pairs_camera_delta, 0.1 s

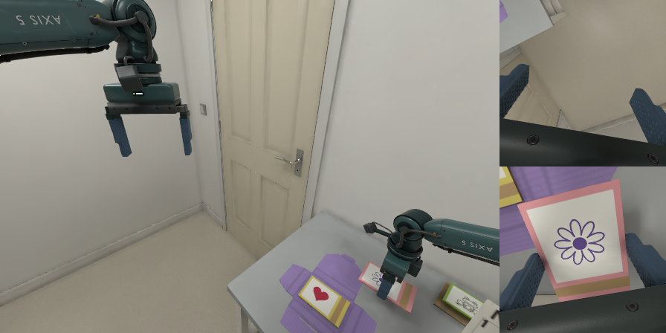R 387 324 559, 1 90 44, 72 -31 63, 87. L -185 -35 397, 0 89 45, -100 3 -5, 110. Base. Camera 628, 0 -89 -45

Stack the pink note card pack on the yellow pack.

R: position x=-61 y=+10 z=+7 rotation rx=+0.1 ry=-0.7 rz=-0.3 grip=-6 | L: position x=+0 y=+0 z=+0 | base forward=+0 left=+0 turn_left=+0.0
